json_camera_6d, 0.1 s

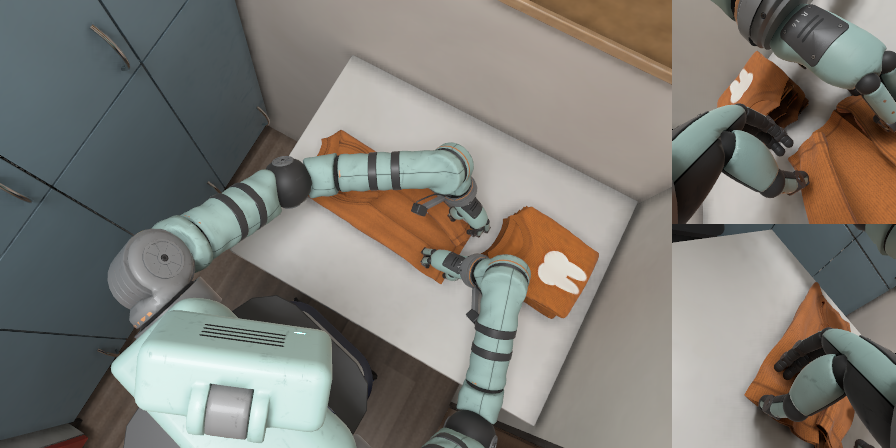R 211 94 1139, -1 23 97, -81 -58 13, 30, tips 13 18 104, 18 60 106, 3 61 105. L 260 0 1124, -5 20 98, -83 -55 7, 30, tips 13 -18 104, 18 -61 105, 3 -60 105. Base. Camera 1146, 0 -23 -97
{"right": {"position": [0.211, 0.094, 1.139], "rotation": [-0.592, 0.783, -0.190, -0.806, -0.576, 0.133], "gripper": 0.030, "thumb": [0.013, 0.018, 0.104], "index": [0.018, 0.060, 0.106], "middle": [0.003, 0.061, 0.105]}, "left": {"position": [0.260, 0.000, 1.124], "rotation": [-0.551, 0.813, -0.190, -0.833, -0.549, 0.067], "gripper": 0.030, "thumb": [0.013, -0.018, 0.104], "index": [0.018, -0.061, 0.105], "middle": [0.003, -0.060, 0.105]}, "base": [0.000, 0.000, 0.000]}

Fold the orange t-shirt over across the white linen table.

{"right": {"position": [0.211, 0.095, 1.141], "rotation": [-0.592, 0.783, -0.192, -0.806, -0.576, 0.137], "gripper": 0.030, "thumb": [0.013, 0.018, 0.104], "index": [0.018, 0.061, 0.106], "middle": [0.004, 0.062, 0.106]}, "left": {"position": [0.265, 0.000, 1.135], "rotation": [-0.521, 0.832, -0.192, -0.853, -0.512, 0.097], "gripper": 0.030, "thumb": [0.013, -0.018, 0.104], "index": [0.018, -0.061, 0.105], "middle": [0.003, -0.060, 0.105]}, "base": [0.000, 0.000, 0.000]}
